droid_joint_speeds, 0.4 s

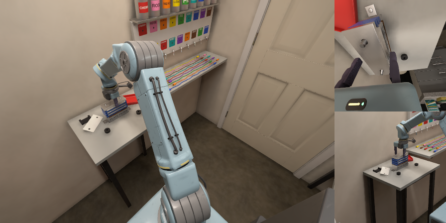R joints 22 39 19 86 -33 67 -107, 620 -100 108, -1 0 -100, -100 0 1, 68. Torso joints 463. Base. Camera -1 127 635, 52 -50 -69, -70 -72 0

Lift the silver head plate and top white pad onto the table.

[-0.01, 0.04, -0.01, -0.02, 0.00, -0.02, 0.01, 0.05, 0.000, 0.000, 0.000, 0.000]
